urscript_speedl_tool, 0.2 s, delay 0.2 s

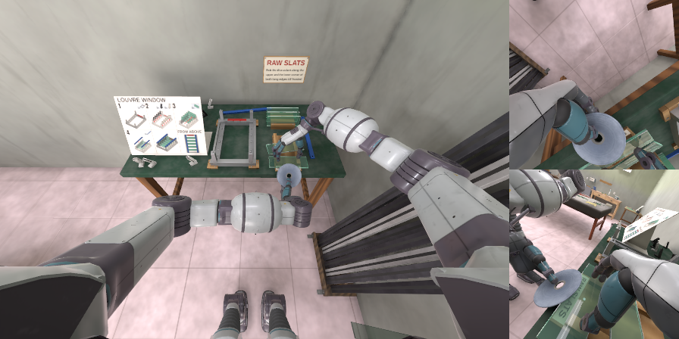R 175 678 571, 0 98 -21, -99 -2 -11, 88, tips 21 2 153, 34 111 155, 10 111 153. L 164 742 451, 8 8 99, 2 -100 8, 1, tips 13 -44 153, 33 -67 154, 8 -63 154. Base. Head 0 54. Camera 728, 0 81 58, 100 0 0

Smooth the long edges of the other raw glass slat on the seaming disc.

speedl(in_tool([0.000, 0.000, 0.000, 0.00, 0.00, 0.00]), a=5) # right
rq_move(72) # right
set_thumb([0.000, 0.000, 0.000]) # right
set_index([0.000, 0.000, 0.000]) # right
set_middle([0.000, 0.000, 0.000]) # right
speedl(in_tool([-0.223, 0.005, 0.012, 0.00, 0.00, 0.00]), a=5) # left
rq_move(255) # left
set_thumb([0.004, -0.001, -0.005]) # left
set_index([0.000, 0.000, 0.000]) # left
set_middle([0.000, 0.000, 0.000]) # left
set_base([0.000, 0.000, 0.00])
set_head([0.00, 0.00])
